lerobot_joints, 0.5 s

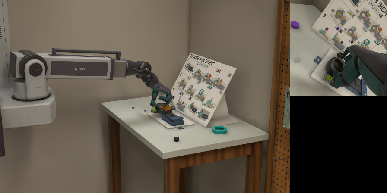R joints -11 82 47 -4 -46 6, 669 124 52, -1 -1 -100, 99 12 -1, 23, tips 15 18 106, 16 79 106, 7 32 69, -7 29 64, -17 31 57. Torso joints 704. Base. Camera -84 -1946 733, 30 91 -28, 95 -31 0
{"j1.pos": -10.7, "j2.pos": 82.3, "j3.pos": 47.4, "j4.pos": -3.9, "j5.pos": -46.3, "j6.pos": 5.5, "grip.pos": 24, "thumb_x.pos": 15.4, "thumb_y.pos": 17.9, "thumb_z.pos": 106.3, "index_x.pos": 16.1, "index_y.pos": 78.8, "index_z.pos": 106.0, "middle_x.pos": 6.5, "middle_y.pos": 32.4, "middle_z.pos": 69.4, "ring_x.pos": -7.5, "ring_y.pos": 28.7, "ring_z.pos": 64.2, "little_x.pos": -16.9, "little_y.pos": 31.1, "little_z.pos": 56.7, "t1.pos": 704.3, "forward.pos": 0.0, "left.pos": 0.0, "turn_left.pos": 0.0}

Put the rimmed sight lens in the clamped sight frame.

{"j1.pos": -10.7, "j2.pos": 82.7, "j3.pos": 46.8, "j4.pos": -3.9, "j5.pos": -46.7, "j6.pos": 5.5, "grip.pos": 26, "thumb_x.pos": 15.4, "thumb_y.pos": 16.9, "thumb_z.pos": 106.3, "index_x.pos": 15.9, "index_y.pos": 80.3, "index_z.pos": 108.0, "middle_x.pos": 6.5, "middle_y.pos": 32.5, "middle_z.pos": 69.3, "ring_x.pos": -6.6, "ring_y.pos": 28.7, "ring_z.pos": 64.3, "little_x.pos": -16.5, "little_y.pos": 31.1, "little_z.pos": 57.3, "t1.pos": 704.3, "forward.pos": 0.0, "left.pos": 0.0, "turn_left.pos": 0.0}
